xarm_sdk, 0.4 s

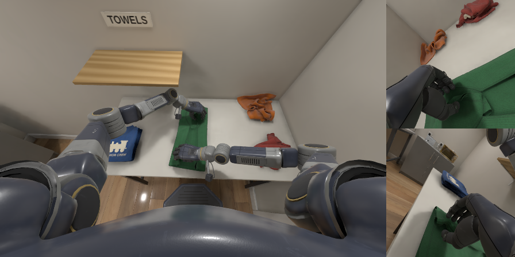R 297 64 32, 7 40 -91, 17 90 41, 26, tips 15 26 124, 21 68 125, 4 67 125, -12 68 121, -28 70 109. L 556 -35 33, 2 -17 -99, -9 98 -17, 27, tips 15 -26 124, 21 -68 125, 4 -67 125, -12 -68 122, -27 -70 109. Base. Head 0 60. Camera 101 0 694, 50 0 -87, 0 -100 0
right.set_servo_cartesian([297.1, 64.4, 32.1, 156.1, -0.1, 169.4])
right.set_gripper_position(233)
right.move_thumb(15.0, 26.1, 123.9)
right.move_index(20.8, 67.6, 125.4)
right.move_middle(4.1, 67.3, 125.0)
right.move_ring(-12.2, 67.5, 121.2)
right.move_little(-27.7, 69.9, 109.2)
left.set_servo_cartesian([555.7, -34.6, 33.0, -170.1, 0.0, -174.6])
left.set_gripper_position(235)
left.move_thumb(14.8, -25.9, 124.1)
left.move_index(21.1, -67.6, 125.2)
left.move_middle(3.8, -67.3, 124.8)
left.move_ring(-12.1, -68.0, 121.9)
left.move_little(-27.5, -69.6, 109.0)
base.move(0.0, 0.0, 0.0)
head.move(-0.1, 59.9)

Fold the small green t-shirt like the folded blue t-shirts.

right.set_servo_cartesian([296.1, 53.2, 34.7, 156.1, -0.2, 169.4])
right.set_gripper_position(232)
right.move_thumb(15.0, 26.5, 123.9)
right.move_index(20.9, 67.5, 125.4)
right.move_middle(4.2, 67.1, 125.1)
right.move_ring(-12.2, 67.6, 121.2)
right.move_little(-27.4, 70.0, 108.9)
left.set_servo_cartesian([554.4, -46.4, 34.6, -170.1, -0.1, -173.8])
left.set_gripper_position(233)
left.move_thumb(15.1, -25.4, 124.2)
left.move_index(21.1, -67.4, 125.0)
left.move_middle(3.9, -67.8, 124.6)
left.move_ring(-12.1, -68.1, 121.8)
left.move_little(-27.4, -69.7, 109.0)
head.move(-0.2, 59.8)
